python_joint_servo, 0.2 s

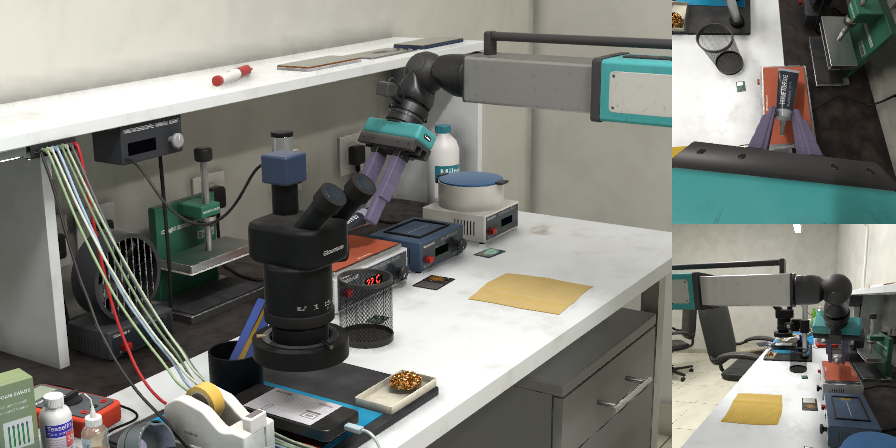R joints 94 90 218 35 -86 -84, 144 -766 879, 56 -11 -82, -20 -98 0, 31. Torso joints 580. Camera 1631 281 1347, -78 -58 -26, -59 81 -3
arm.servo_j([1.647, 1.569, 0.218, 0.607, -1.500, -1.470])
arm.gripper.move(0.031)
torso.move(0.580)

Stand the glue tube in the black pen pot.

arm.servo_j([1.637, 1.577, 0.217, 0.586, -1.501, -1.490])
arm.gripper.move(0.025)
